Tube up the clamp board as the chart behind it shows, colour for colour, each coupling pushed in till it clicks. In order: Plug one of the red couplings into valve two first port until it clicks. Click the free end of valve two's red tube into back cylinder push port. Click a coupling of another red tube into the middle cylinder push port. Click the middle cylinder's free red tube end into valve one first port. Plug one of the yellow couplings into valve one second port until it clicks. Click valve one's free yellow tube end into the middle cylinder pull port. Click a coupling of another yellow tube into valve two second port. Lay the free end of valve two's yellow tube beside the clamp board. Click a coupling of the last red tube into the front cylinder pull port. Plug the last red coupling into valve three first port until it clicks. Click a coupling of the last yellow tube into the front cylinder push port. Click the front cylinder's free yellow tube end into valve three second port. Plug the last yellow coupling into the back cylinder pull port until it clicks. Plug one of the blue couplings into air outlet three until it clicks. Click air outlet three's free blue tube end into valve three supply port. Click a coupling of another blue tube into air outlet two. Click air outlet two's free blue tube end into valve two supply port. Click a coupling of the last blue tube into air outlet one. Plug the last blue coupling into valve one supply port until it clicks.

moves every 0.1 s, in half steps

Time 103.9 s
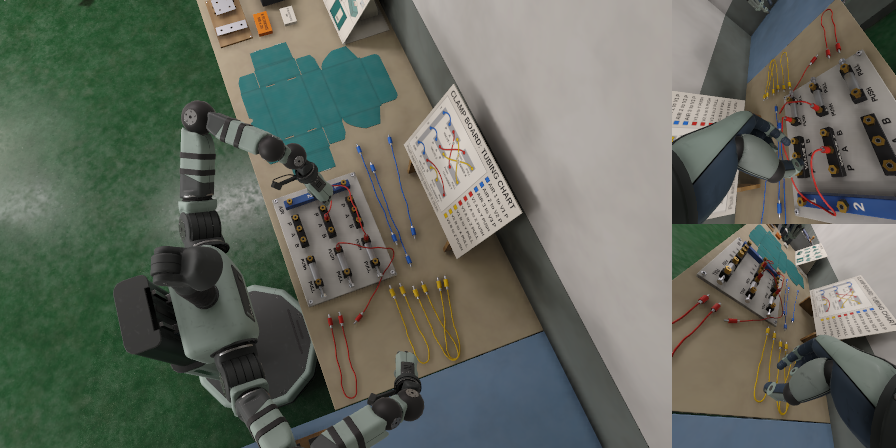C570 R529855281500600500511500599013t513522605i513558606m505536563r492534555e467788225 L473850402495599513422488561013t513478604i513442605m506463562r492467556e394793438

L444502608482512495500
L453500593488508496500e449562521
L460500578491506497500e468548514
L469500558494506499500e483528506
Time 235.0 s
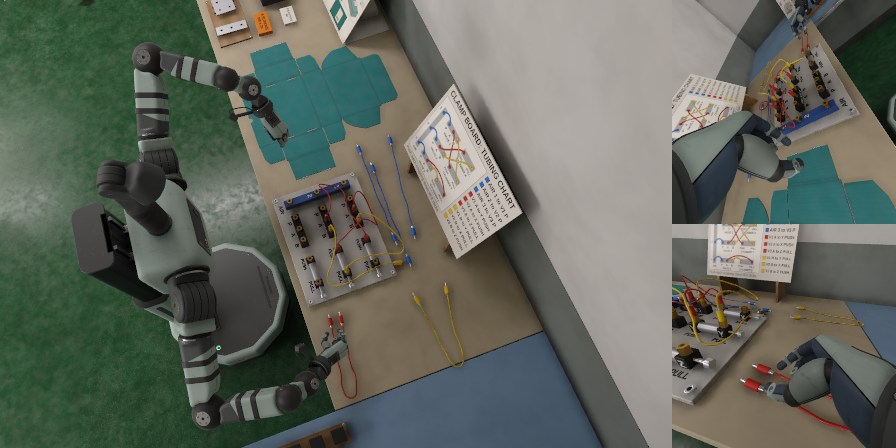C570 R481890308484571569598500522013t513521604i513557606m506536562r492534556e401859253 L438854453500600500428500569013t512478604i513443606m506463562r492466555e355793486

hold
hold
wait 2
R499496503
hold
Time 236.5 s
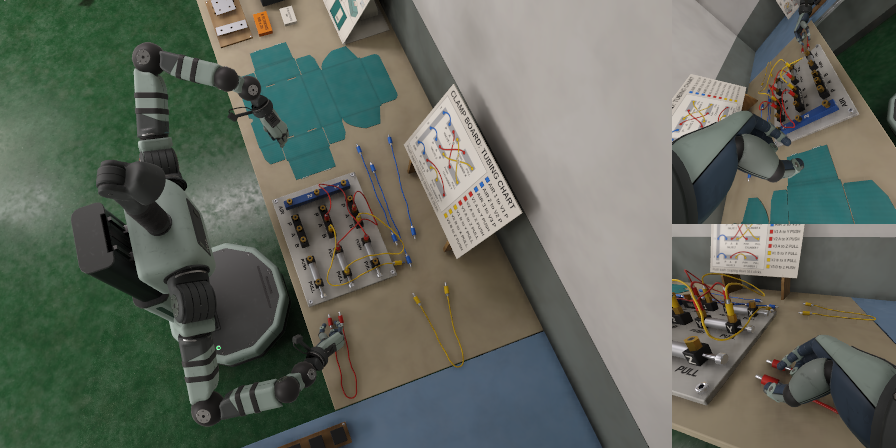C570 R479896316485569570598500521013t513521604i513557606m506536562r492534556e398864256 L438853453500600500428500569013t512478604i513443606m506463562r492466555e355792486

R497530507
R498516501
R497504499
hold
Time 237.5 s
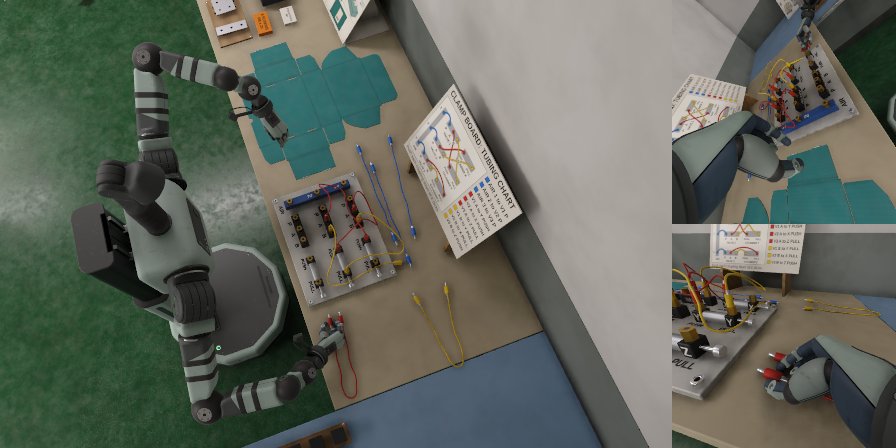C570 R479900317485569571598499521008t514524605i513554606m506536562r492534556e398865256 L438854453500600500428500569013t512478604i513443606m506463562r492466555e355792486

Rt498504500i500492499
Rt498504500i500493499
Rt498502499i500496499
Rt499507498i501492497m500500498r500500498
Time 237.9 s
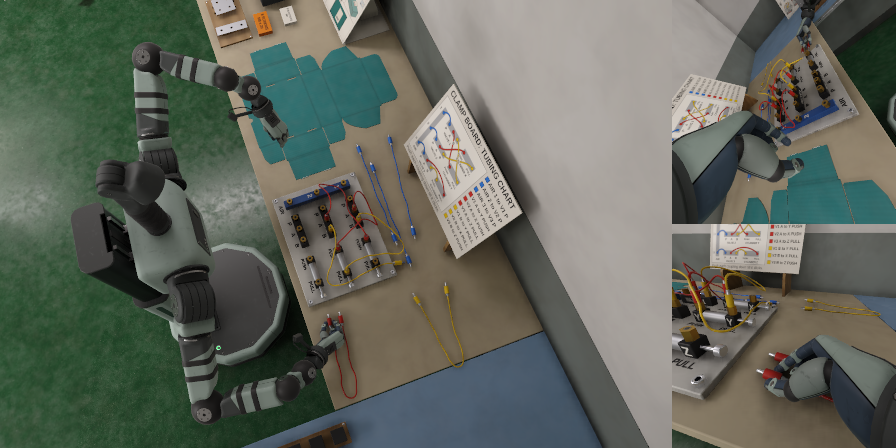C570 R479900317485569571598499521004t514526605i513549606m506536562r492534556e398865256 L438853453500600500428500569013t512478604i513443606m506463562r492466555e355792486

Rt500512496i502487495m500500497
Rt500513496i502487495r500500497
Rt499514495i502487495m500500497
Rm500500497r500500498
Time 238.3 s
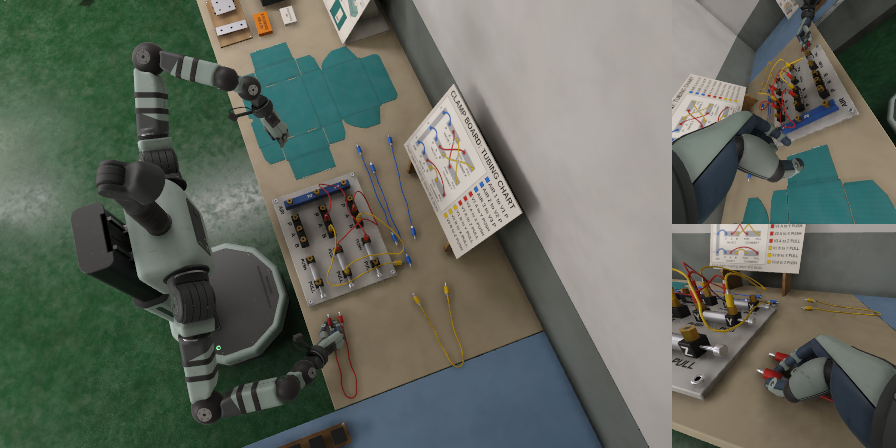C570 R479900317485569571598499521003t515527604i514548605m506537559r492534553e398865256 L438854453500600500428500569013t512478604i513443606m506463562r492466555e355792486

R494500499t499513496r500500498
R494482499
R496458501502500503500m500500497r500500498
R497434507509504518500t500509497i501491497r500500498
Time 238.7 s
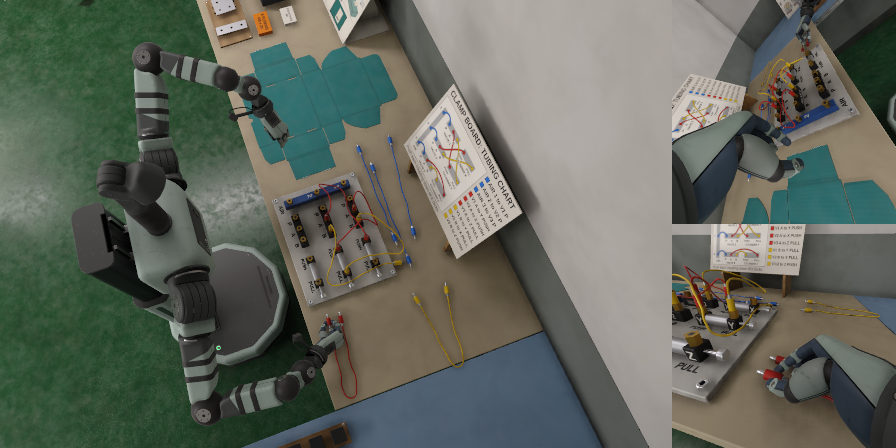C570 R478898317485569571598500521003t513527604i513548605m506537557r492534551e398864255 L438854453500600500428500569013t512478604i513443606m506463562r492466555e355792486

R496422512517508534500t501506498i501494498r500500498e537472490
R497428514521512546500m500501499r500501499e541468490
R497442514520516556500e541448485
R496456512518518560500e539444487
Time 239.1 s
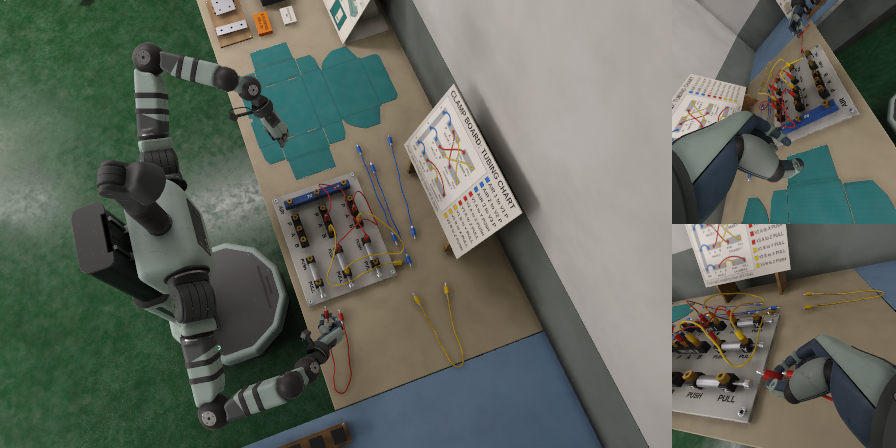C570 R478880320472551581594530514004t513526604i513548605m506537554r492535549e406855253 L438853453500600500428500569013t512478604i513443606m506463562r492466555e355793486

R497464509516518561500e534444490
R497470509514518562500e533442493
R495474510509518561500
R495476510506520561500
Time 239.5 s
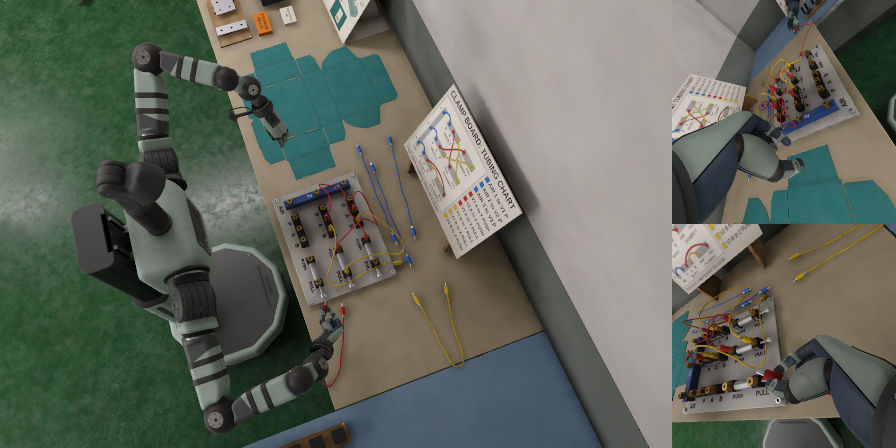C570 R477873322466527590572569507004t513526604i513549605m506538554r492535549e414843251 L438853453500600500428500569013t512478604i513443606m506463562r492466555e355792486

R495476508503520563500
R494476509500520562500m500499501
R493478512494520561500
R493480512492522560500
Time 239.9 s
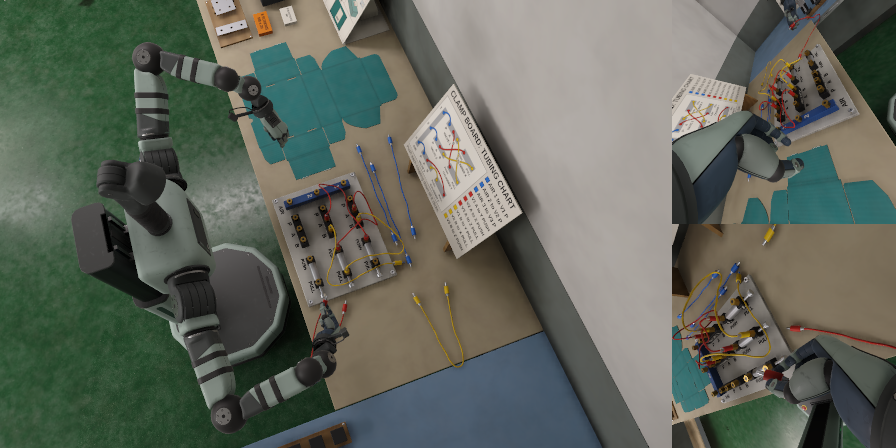C570 R477868325471512595534594498004t513526604i513549605m506537555r492535549e421832252 L438854453500600500428500569013t512478604i513443606m506463562r492466555e355793486

R493480512489522560500
R492482513486522559500
R491482515482522560500
R490482518479522559500
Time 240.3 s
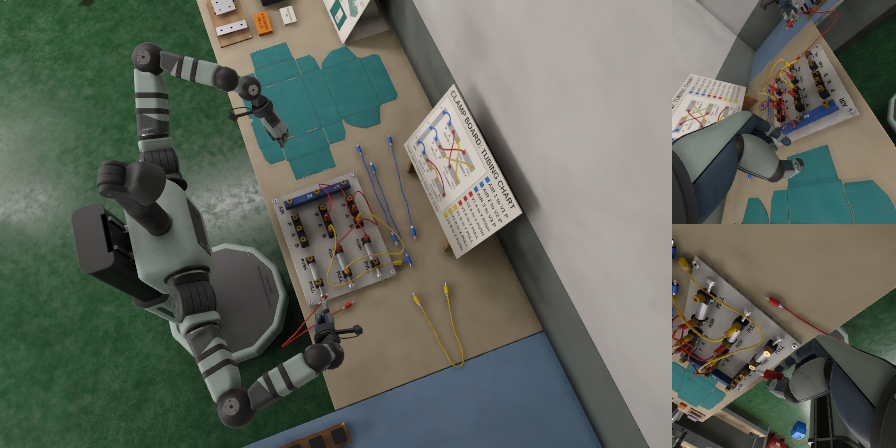C570 R476863328483512598488598486004t513526604i513549605m506537555r492535549e428820257 L438853453500600500428500569013t512478604i513443606m506463562r492466555e355793486

R490484521477520556500
R491488523473520554500
R492490524471522555500t502507499
R490494525468522554500t500506499
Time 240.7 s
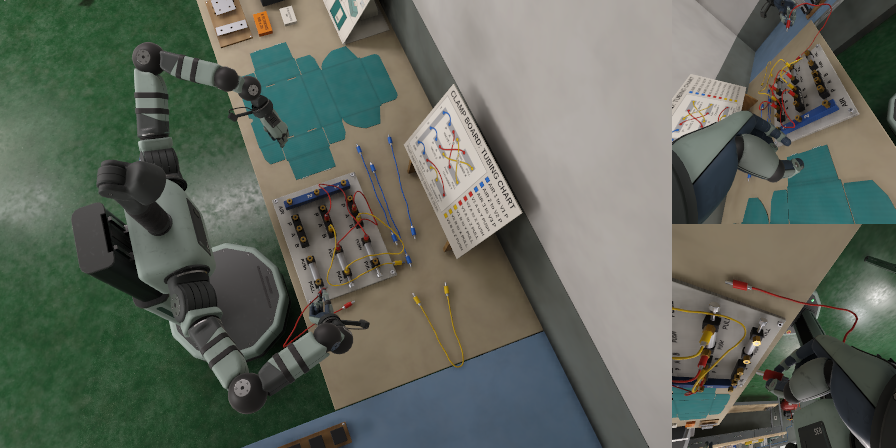C570 R475861332491526596446580473004t513526604i513549605m506537555r492535549e436808265 L438853453500600500428500569013t512478604i513443606m506463562r492466555e355793486

R490496528466520551500
R490500533462520548500e543462563
R490506533458520546500e543464570
R490514535457518545500e546476575
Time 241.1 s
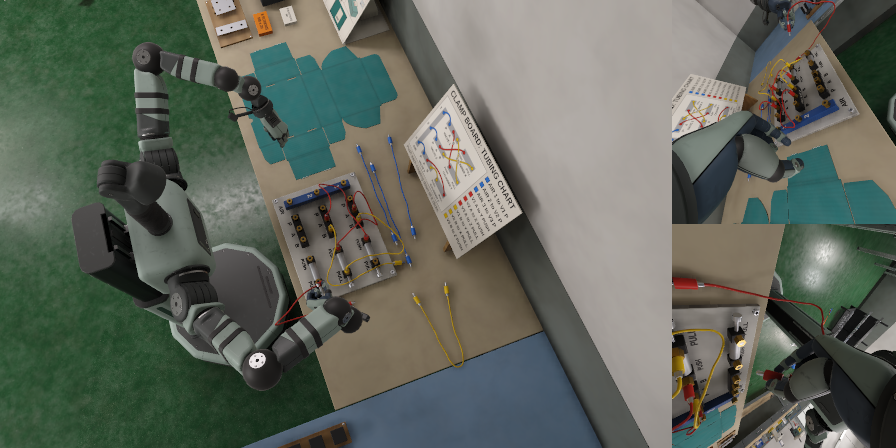C570 R473862339491549587417545466004t513526605i513548605m506537555r492535549e446800278 L438854453500600500428500569013t512478604i513443606m506463562r492466555e355793486

R491524537456518543500e548488581
R491540537457518540500
R492550532460514533500
R494548520474508519500e529518552
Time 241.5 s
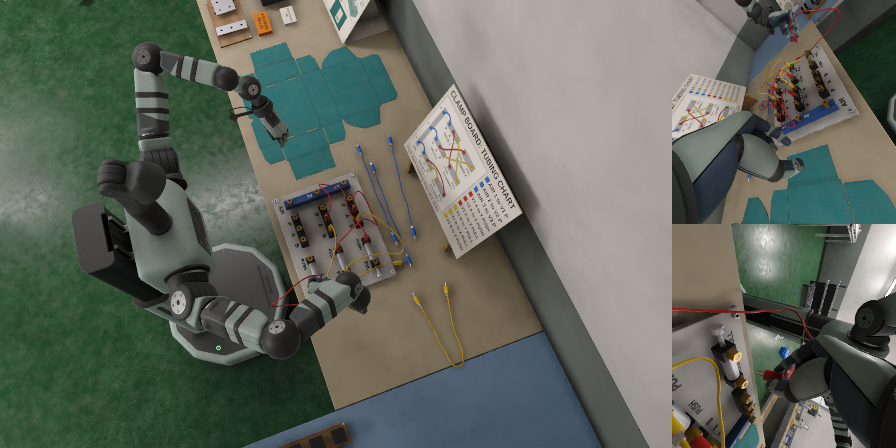C570 R472869346484568571406511469004t513526605i513548605m506537555r492535549e456801295 L438854453500600500428500569013t512478604i513443606m506463562r492466555e355793486

R495540508490504507500e515520519
R494522499e506512506
R498506497
hold
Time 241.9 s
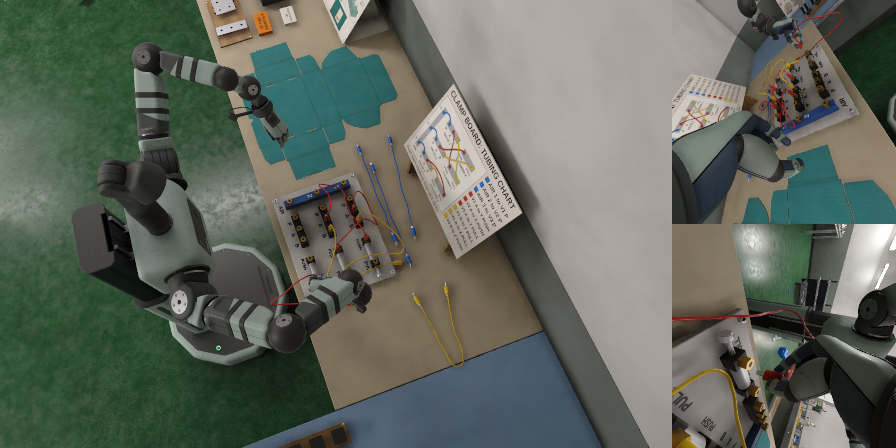C570 R471877347482573566404503471004t513526605i513548605m506537555r492535549e458803297 L438853453500600500428500569013t512478604i513443606m506463562r492466555e355793486

R498500501500500500500
hold
hold
hold
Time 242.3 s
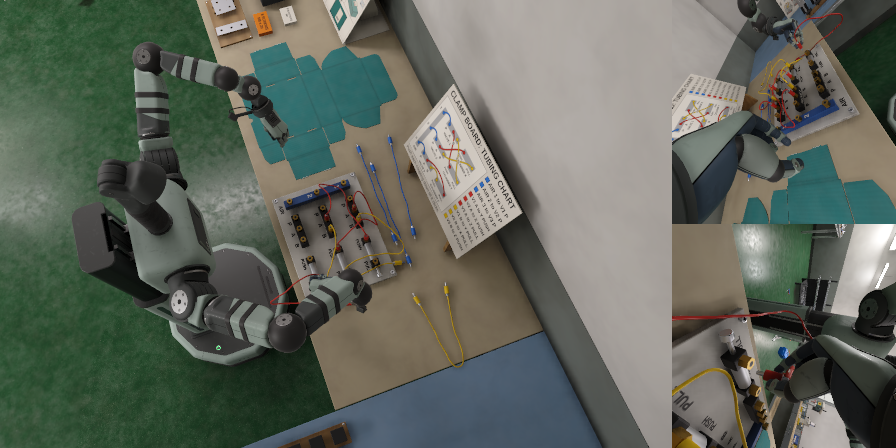C570 R471877348482573566404503471004t513526605i513548605m506537555r492535549e458803297 L438854453500600500428500569013t512478604i513443606m506463562r492466555e355793486

R497504495497500509500
R497510492495500518500
R498512497495500515500
R499510498497500507500
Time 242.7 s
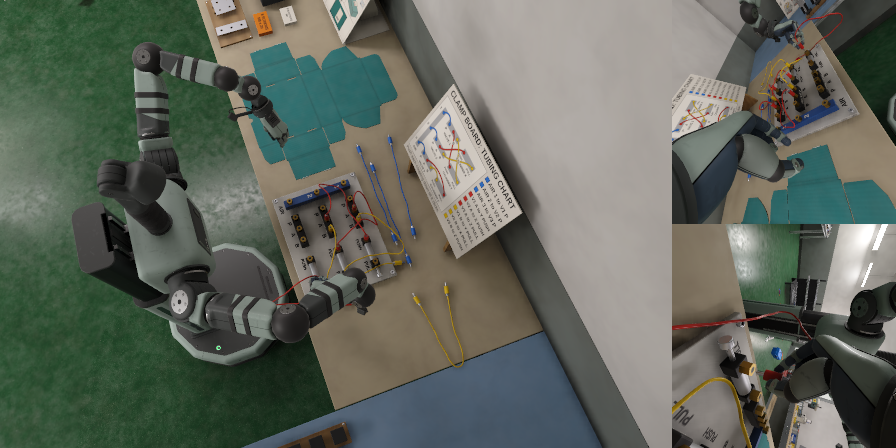C570 R471879347475573564405493471004t513526605i513548605m506537555r492535549e460804303 L438854453500600500428500569013t512478604i513443606m506463562r492466555e355793486

R498510497
R496508498
R497508499
R497506499
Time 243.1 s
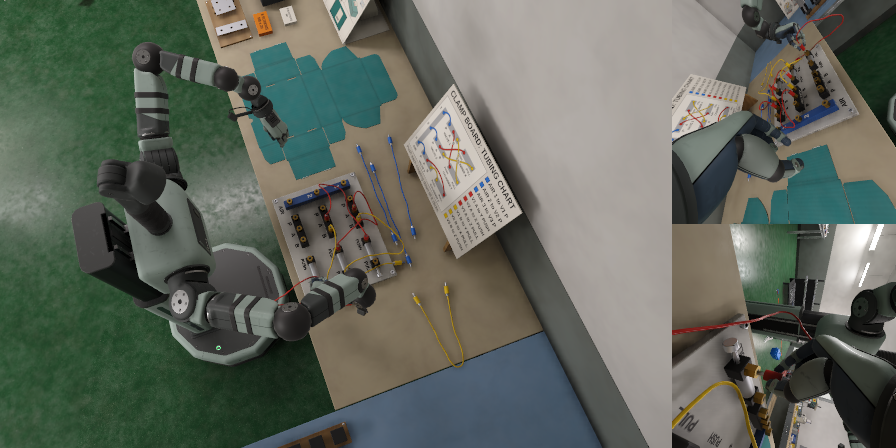C570 R471881346475573563405492471004t512526605i513548605m506537555r492535549e460805304 L438853453500600500428500569013t512478604i513443606m506463562r492466555e355793486

hold
R497502499
Rt501508498i501492498
Rt501509497i501491497m500501499r500501499
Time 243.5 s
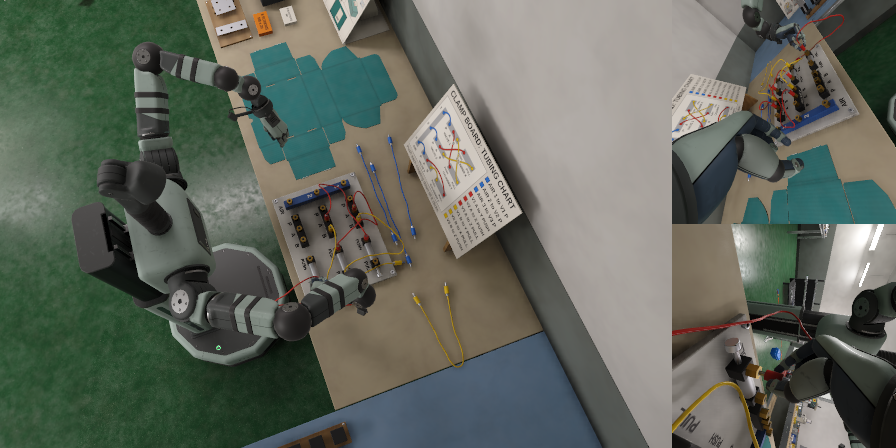C570 R471881347475573563405492471004t512526604i513549605m506537555r492535549e460805304 L438854453500600500428500569013t512478604i513443606m506463562r492466555e355793486

Rt502510497i502489496m500501498
R499502498500496500500t502514495i503485494
R499504498500488500500t503521492i504479490
R500506500500480500500t503524490i504476488r500500499
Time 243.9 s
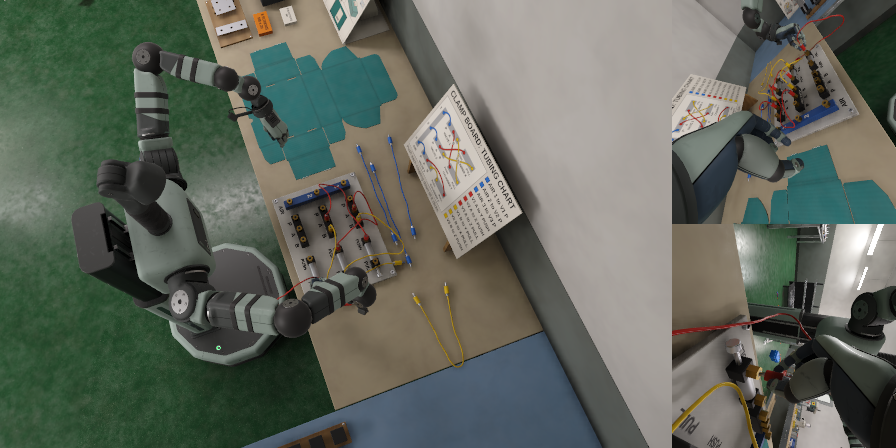C570 R471881346472573562406492467003t512528604i514548605m506538554r492536548e461804308 L438853453500600500428500569013t512478604i513443606m506463562r492466555e355793486

R503508501500478500500
R504510502500478500500
R504510499500476500500m500500499
R504510499500480500500
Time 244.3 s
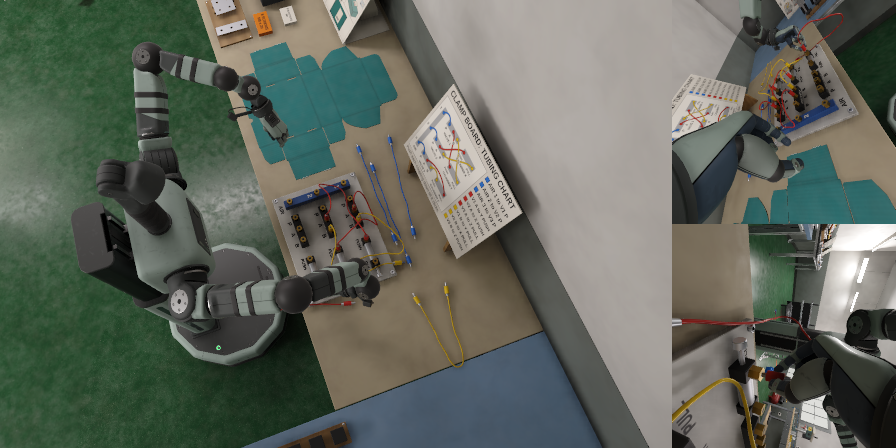C570 R471882346463573558412492453002t510529604i514548605m506538553r492536547e461802322 L438853453500600500428500569013t512478604i513443606m506463562r492466555e355793486

R503508501500490500500
hold
R500506500
hold
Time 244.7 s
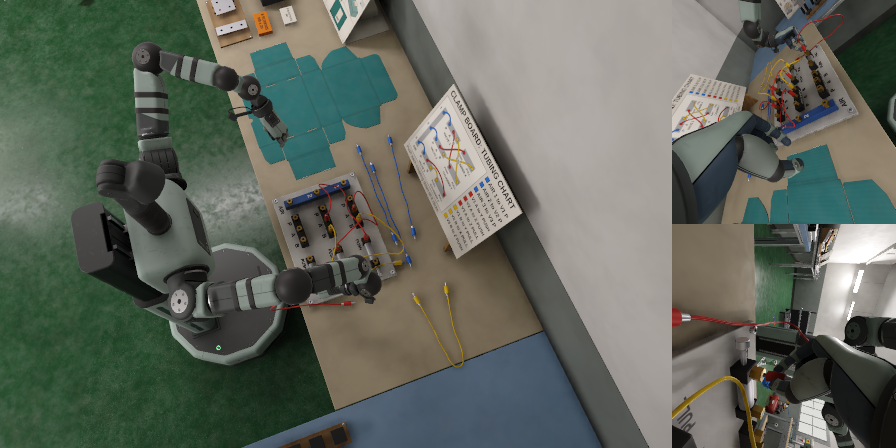C570 R471882346459573555415492448002t510529603i514548605m506538553r492536547e461802325 L438854453500600500428500569013t512478604i513443606m506463562r492466555e355793486

hold
R500504500
R497502499t505516494i503482492m500500502r500500501
R496494498506500487500t504504499i500496498m499499506r500499504
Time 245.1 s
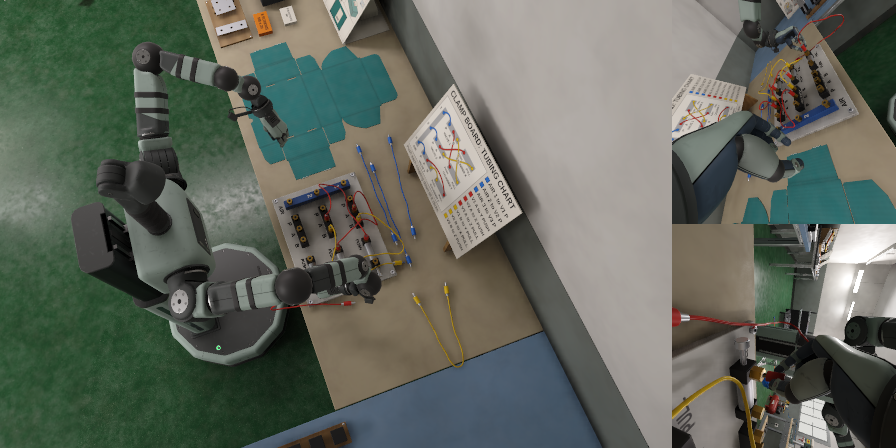C570 R471882346459573555415492447002t510529604i513548605m506538553r492536547e461802325 L438854453500600500428500569013t512478604i513443606m506463562r492466555e355793486

R494486499511500469500t503495501i500507500m500499505r500498506
R491472497518500450500t502493501i499509500m500499507r500498506
R491462494523500437500t500493501i499509500r500499505e447470339
R494466494525500431500i499505500m500500504
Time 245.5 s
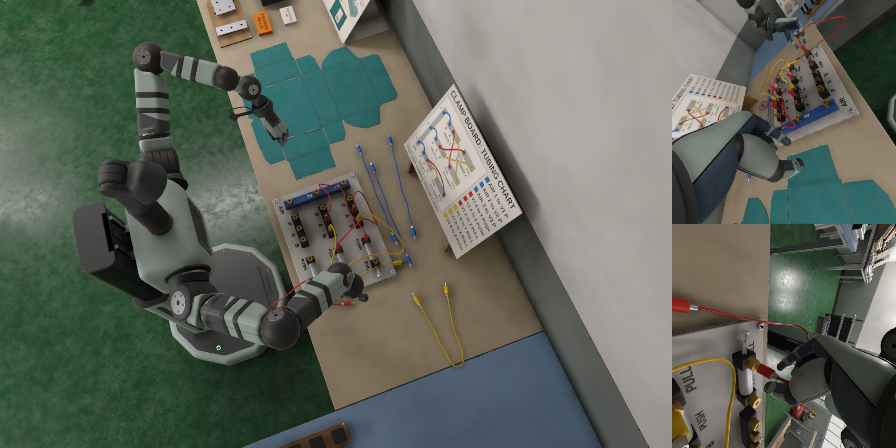C570 R471877346489575566420533449012t512522605i512557605m506536561r492533555e454796298 L438853453500600500428500569013t512478604i513443606m506463562r492466555e355793486

R497474499525500436500t500499500i500501500
R499484503517500453500
R499494503510500472500
R501498502506500487500
